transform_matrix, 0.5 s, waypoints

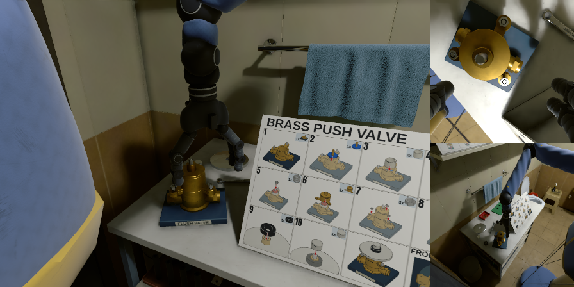R 603 -33 938, 2 0 -100, 75 -67 1, 130, tips 0 -77 176, 15 76 178, -15 75 178. Camera 69 -281 1276, 84 36 -42, 37 -93 -4
matrix: 0.667 0.745 0.018 0.603 0.745 -0.667 0.001 -0.033 0.013 0.013 -1.000 0.938; gripper: 0.130; thumb: 0.000 -0.077 0.176; index: 0.015 0.076 0.178; middle: -0.015 0.075 0.178

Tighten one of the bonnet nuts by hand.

matrix: 0.632 0.775 0.003 0.606 0.775 -0.632 -0.003 -0.018 0.000 0.004 -1.000 0.982; index: 0.015 0.075 0.178
